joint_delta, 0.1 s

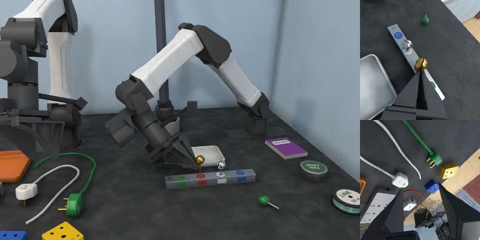R joints -6 -17 123 47 88 36, 334 -298 113, 45 -2 -89, 60 75 28, 75. L joints 67 44 81 80 130 -55, 316 38 49, 47 54 -70, 75 -66 -1, 3. Camera 969 -110 439, -91 15 -38, 16 99 1

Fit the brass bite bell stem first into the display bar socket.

L497505509491495488497
